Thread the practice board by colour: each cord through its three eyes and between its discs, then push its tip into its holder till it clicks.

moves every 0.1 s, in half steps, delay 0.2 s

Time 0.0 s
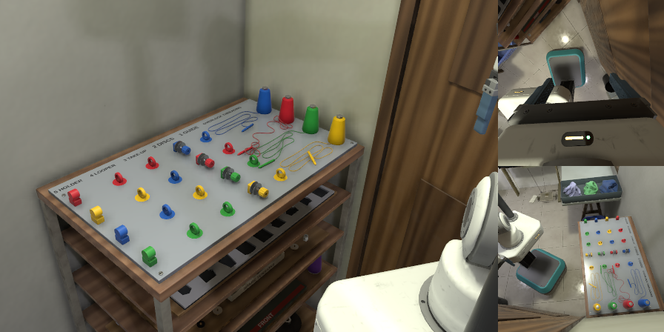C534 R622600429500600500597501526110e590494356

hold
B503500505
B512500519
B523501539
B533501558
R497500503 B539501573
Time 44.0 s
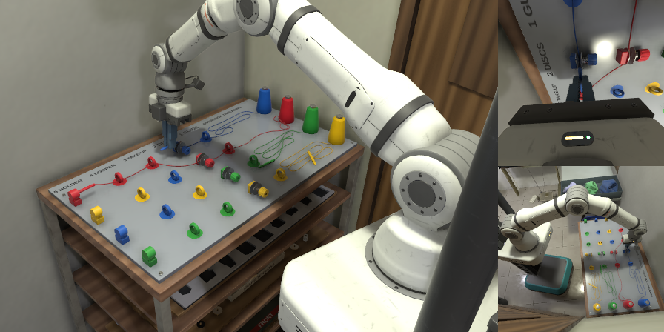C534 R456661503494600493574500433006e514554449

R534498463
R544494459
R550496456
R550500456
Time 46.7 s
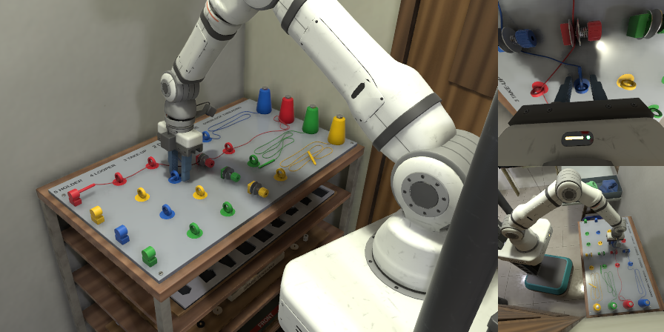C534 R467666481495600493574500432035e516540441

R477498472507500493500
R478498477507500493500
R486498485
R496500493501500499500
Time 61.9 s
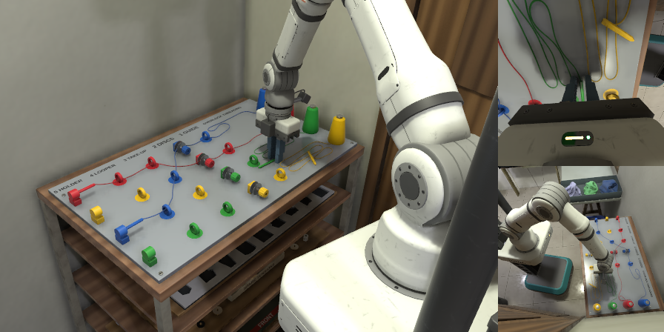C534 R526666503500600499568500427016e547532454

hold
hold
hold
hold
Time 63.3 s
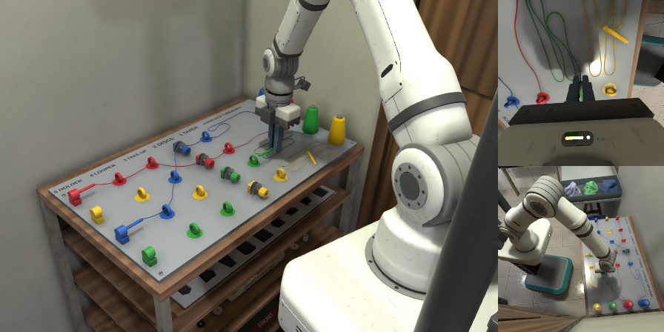C534 R525659508500600499572500430006e548531454

R500524503
hold
hold
hold
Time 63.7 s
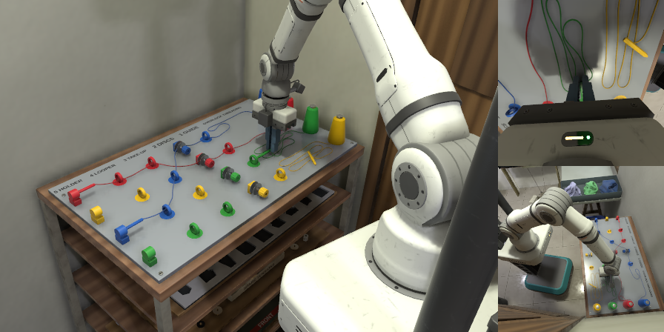C534 R524665512500600500574500432006e547535457

hold
R490500490
R480500478
R467502465
R460502458
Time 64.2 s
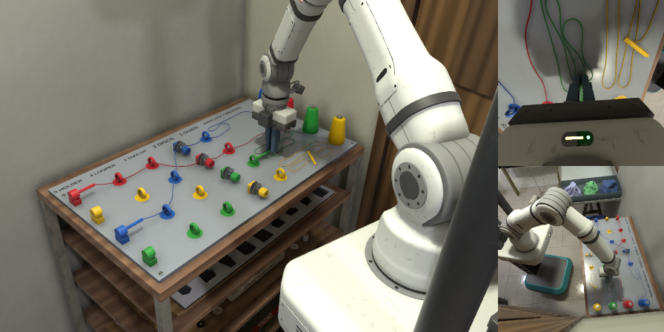C534 R523665510500600500574500432006e545534456

R464502462501498499500
R474502472
R488502484500500500500
R493500493500500500529
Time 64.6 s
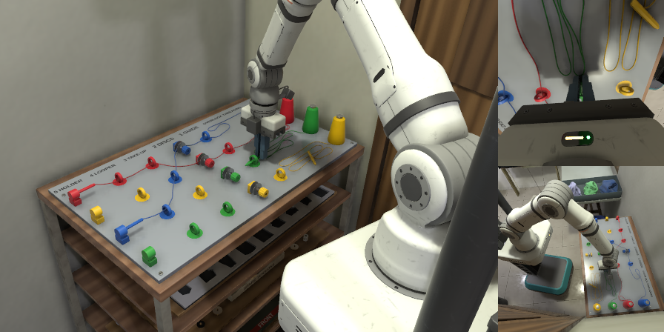C534 R516665502501600500574500433006e541533452

R497498497500500500500
hold
hold
R501500499
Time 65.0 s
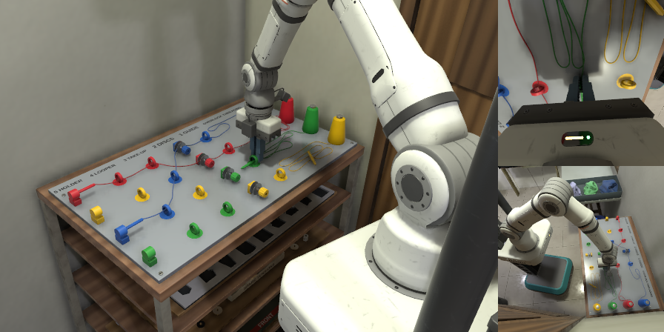C534 R514665501501600501574500433014e540532452

hold
R499500499
R490500490499500501500
R484500480
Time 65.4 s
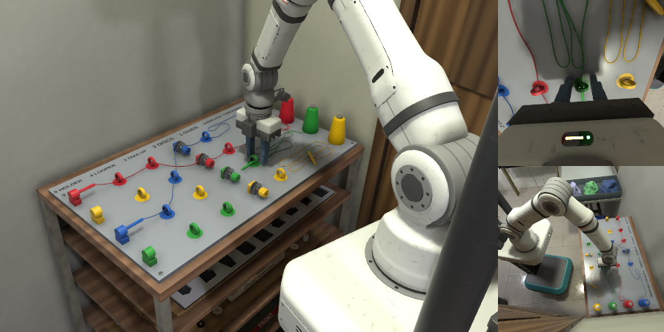C534 R514665501501600500574500433035e540532452

R480500475
R478500477499500501500
R486500485
hold
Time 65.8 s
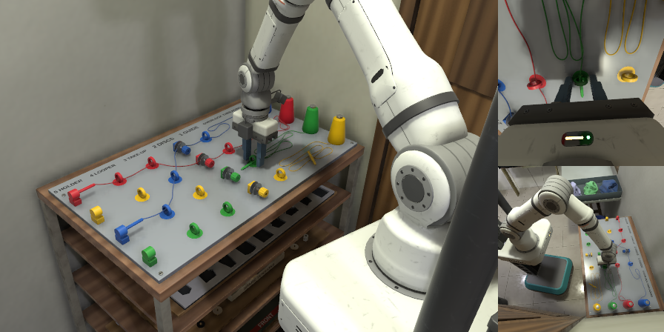C534 R511665497500600500574500433035e538532450

hold
hold
hold
R500502500500502500485
R499504499500502500465
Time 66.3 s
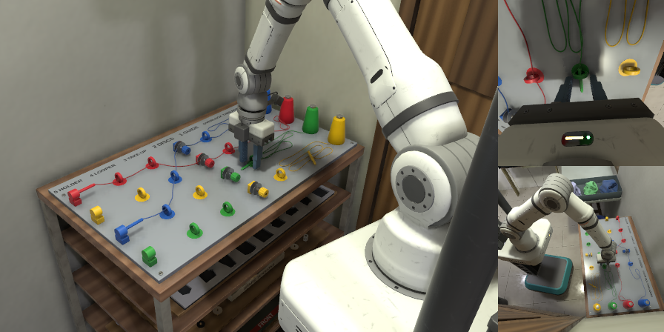C534 R510665496500600499574500433035e537531449

hold
hold
hold
hold
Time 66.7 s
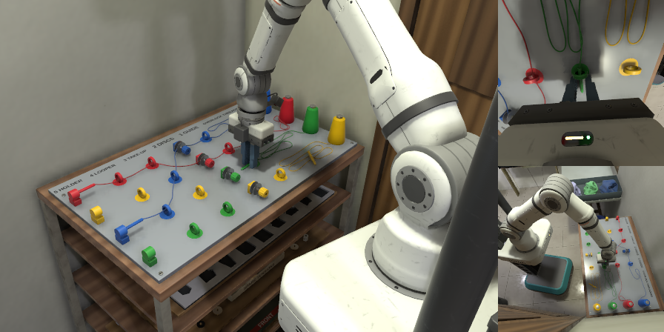C534 R509666495500600499573500432007e537532450

hold
R499500499
R490496490
R484488480
R480472475497498503500
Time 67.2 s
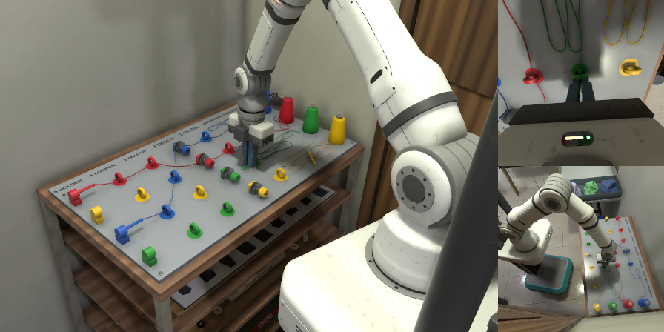C534 R509666495500600499573500432006e537532449

R477462475493500507500
R470464468491500508500
R462472459491500508500
R456484453
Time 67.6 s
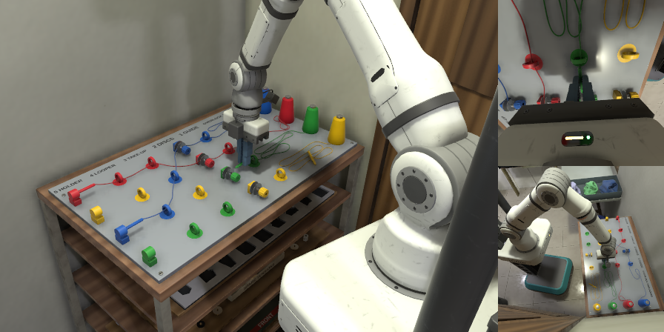C534 R505660490497600496573500432006e536527444

R456496453
R455506452
R458512452
R469524458
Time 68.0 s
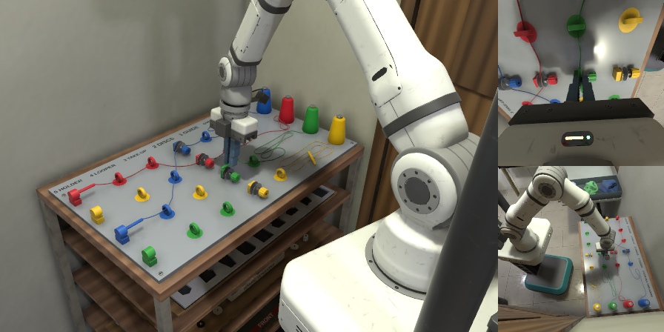C534 R495658480494600493574500432006e532525439

R483532467
R502524470
R522512468
R537500463
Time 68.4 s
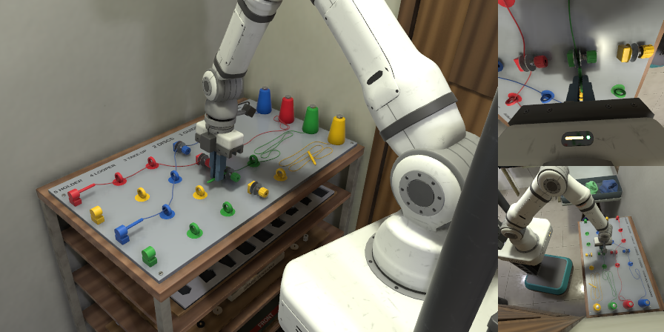C534 R490663471494600493574500432006e527527437

R544494459
R548496455
R548500455
R539508466
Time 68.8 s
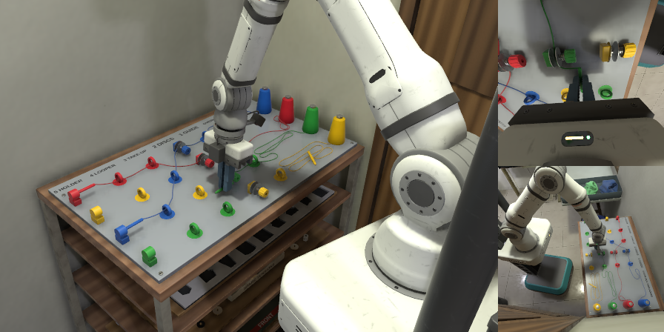C534 R498663463494600493574500432006e531522434

R525510480
R512508489
hold
hold
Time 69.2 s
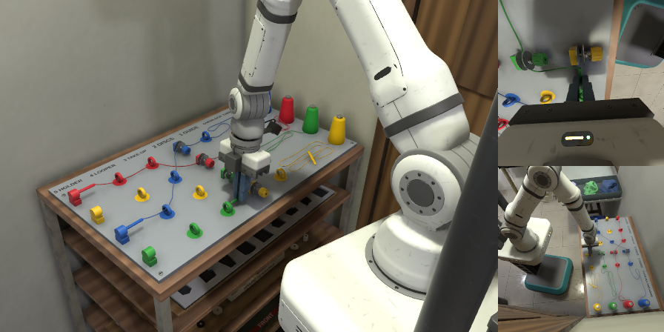C534 R505665457494600493574500432006e532521434

hold
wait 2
R492502491
R482504481
R477504475
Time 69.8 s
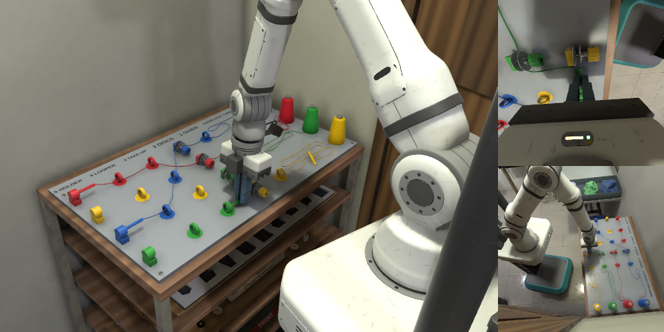C534 R505665456494600493574500432006e532521433

R478502477
R485502484
R492500491499500501529
hold
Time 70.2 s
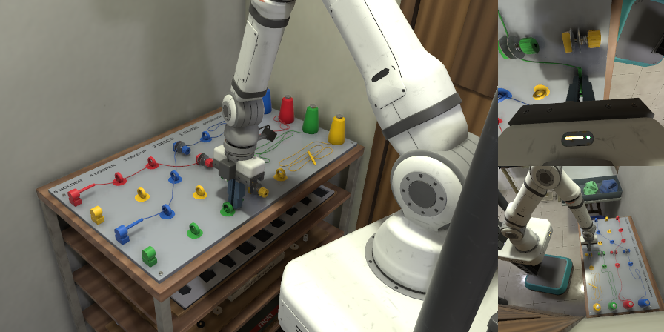C534 R501666452494600493574500432006e528521431

R500500500500500500500
hold
hold
hold
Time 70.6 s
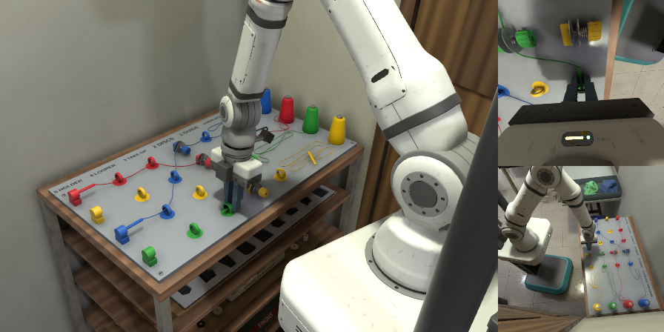C534 R500666451494600493574500432021e528521431

hold
hold
R490498490503500497500
R481498480507500493500
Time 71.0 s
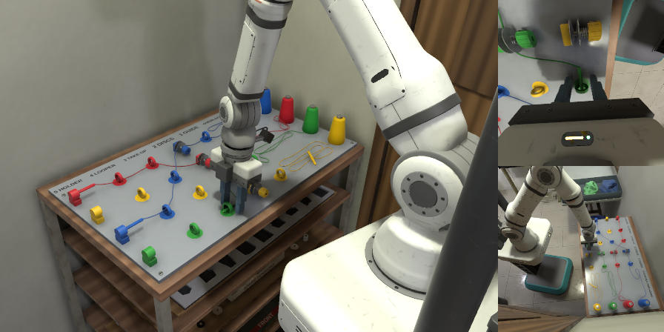C534 R500666451494600493574500432035e528521431

R475498474509500492500
R478498477507500493500
R486498485506500497500
hold
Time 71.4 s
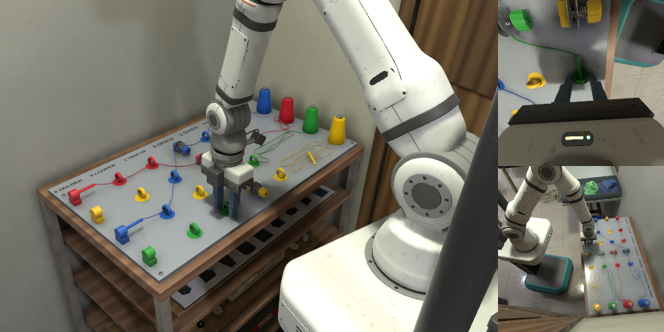C534 R496665446499600498574499432035e524521425

R501500499500500500500
hold
hold
R500500500
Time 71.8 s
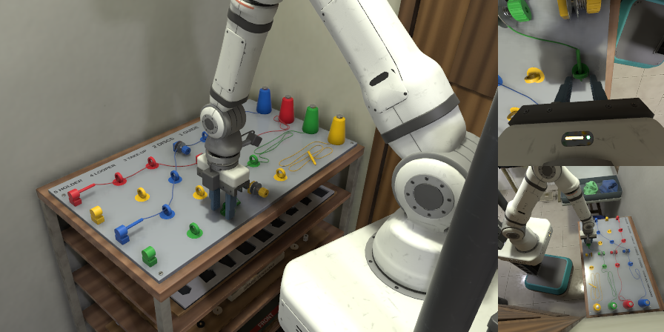C534 R495665446499600499574500432035e523521425

hold
hold
R501498499500498500485
R501498499499498499465
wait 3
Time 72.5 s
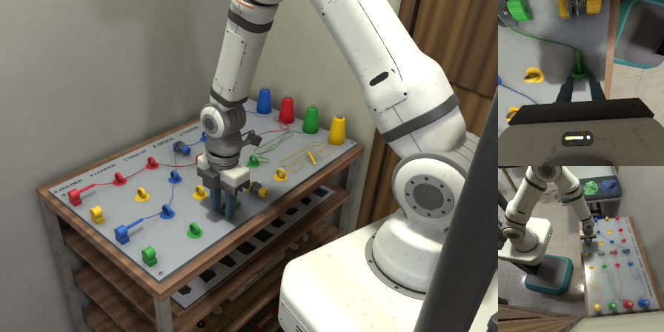C534 R495665446500600499574499433022e523521425

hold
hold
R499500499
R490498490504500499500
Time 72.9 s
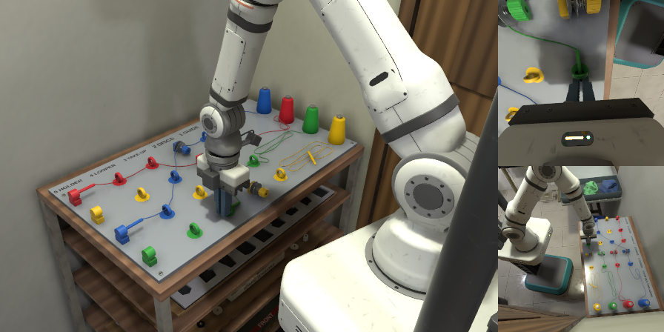C534 R495665446500600499574499433006e523521425

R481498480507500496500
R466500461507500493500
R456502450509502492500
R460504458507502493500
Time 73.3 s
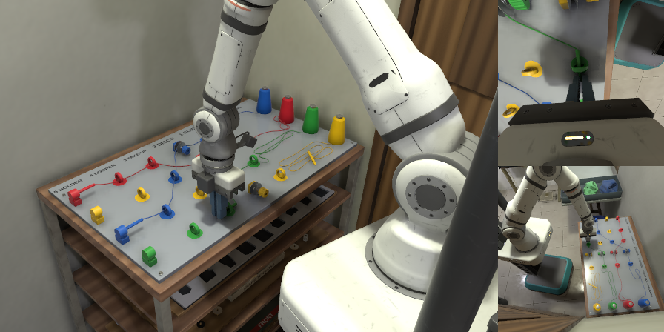C534 R491665441503600503574500433006e519521420

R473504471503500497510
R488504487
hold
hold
